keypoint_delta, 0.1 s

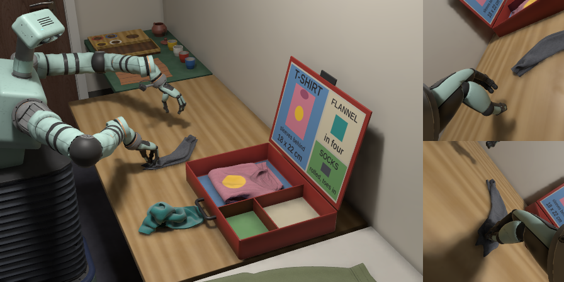R -244 1089 1683, 3 100 1, 90 -3 43, 0, tips 11 42 103, 18 38 104, 4 40 104. L -170 1010 1938, 0 100 0, -99 0 17, 35, tips 13 -16 105, 18 -63 105, 4 -63 105. Base. Camera 1882, -1 51 86, 100 2 0

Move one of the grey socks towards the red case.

R502499501496499499496500499t507533477i497478486m500489493 L500500500t500500500 B500500500
